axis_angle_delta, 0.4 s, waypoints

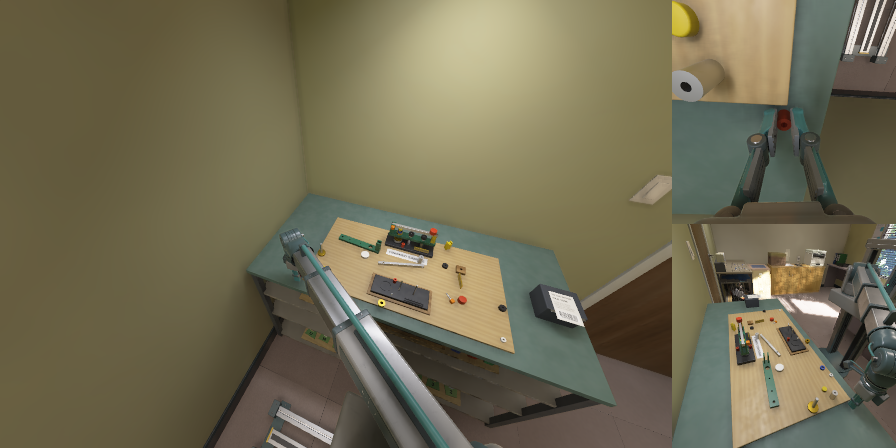R 483 554 20, -1 0 -100, -99 -11 1, 14. Base. Camera 32 201 844, 68 27 -69, 37 -93 0

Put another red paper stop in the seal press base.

position: 0.0 -0.5 1.7; rotation: -0.79 -0.33 -0.52 0.1; gripper: 0.0
base: 0.0 0.0 0.0
